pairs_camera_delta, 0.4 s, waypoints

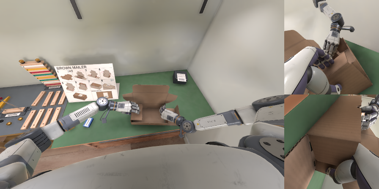R 170 117 727, 3 -40 91, -100 -3 2, 0, tips 16 39 124, 21 50 126, 4 51 125, -13 50 121, -28 49 109. L -58 133 677, 53 44 72, -85 25 47, 54, tips 14 -12 124, 21 -81 125, 4 -81 125, -12 -82 121, -27 -84 109. Base. Head -9 54. Camera 705, 0 -58 -81

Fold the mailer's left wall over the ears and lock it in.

R: position x=+0 y=+5 z=+5 rotation rx=-0.7 ry=-0.1 rz=-0.4 thumb thumb_x=+7 thumb_y=+40 thumb_z=-24 index index_x=-4 index_y=-33 index_z=-20 middle middle_x=+0 middle_y=-4 middle_z=-2 ring ring_x=+2 ring_y=-6 ring_z=-3 little little_x=+0 little_y=+0 little_z=+0 | L: position x=+6 y=+14 z=+17 rotation rx=+7.9 ry=-11.5 rz=+5.4 grip=-2 thumb thumb_x=+0 thumb_y=-2 thumb_z=+1 index index_x=+0 index_y=+0 index_z=+1 middle middle_x=+0 middle_y=+0 middle_z=+0 little little_x=+0 little_y=+0 little_z=+0 | base forward=+0 left=+0 turn_left=+0.0 | head pan=+0.1 tilt=-0.1
